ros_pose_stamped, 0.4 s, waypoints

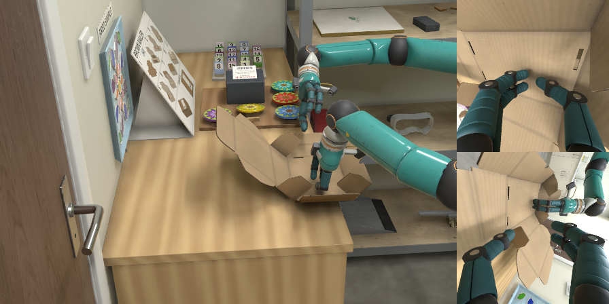R 606 -200 96, 11 92 -38, -25 40 88, 59, tips 0 -39 145, 12 37 146, -12 38 147. L 608 4 23, 14 -39 -91, 8 92 -38, 11, tips 0 13 144, 12 -15 146, -12 -15 146. Base. Camera 820 1253 801, 0 -88 -48, -100 2 -4
right_pose: {position: {x: 0.6059, y: -0.2004, z: 0.0955}, orientation: {x: -0.076, y: 0.828, z: 0.544, w: 0.116}}
right_gripper: {position: 0.0590}
right_thumb: {thumb_x: 0.0000, thumb_y: -0.0386, thumb_z: 0.1455}
right_index: {index_x: 0.0115, index_y: 0.0375, index_z: 0.1462}
right_middle: {middle_x: -0.0115, middle_y: 0.0375, middle_z: 0.1468}
left_pose: {position: {x: 0.6078, y: 0.0038, z: 0.0226}, orientation: {x: 0.026, y: 0.977, z: -0.196, w: 0.075}}
left_gripper: {position: 0.0111}
left_thumb: {thumb_x: 0.0000, thumb_y: 0.0134, thumb_z: 0.1436}
left_index: {index_x: 0.0115, index_y: -0.0149, index_z: 0.1461}
left_middle: {middle_x: -0.0115, middle_y: -0.0147, middle_z: 0.1461}
base: {forward: 0.0000, left: 0.0000, turn_left: 0.000}

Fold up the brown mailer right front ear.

right_pose: {position: {x: 0.5250, y: -0.2200, z: 0.0732}, orientation: {x: -0.014, y: 0.851, z: 0.525, w: 0.015}}
right_gripper: {position: 0.0592}
left_pose: {position: {x: 0.6076, y: 0.0084, z: 0.0063}, orientation: {x: 0.024, y: 0.979, z: -0.190, w: 0.068}}
left_gripper: {position: 0.0397}
left_thumb: {thumb_x: 0.0000, thumb_y: 0.0418, thumb_z: 0.1496}
left_index: {index_x: 0.0115, index_y: -0.0152, index_z: 0.1462}
left_middle: {middle_x: -0.0115, middle_y: -0.0151, middle_z: 0.1463}
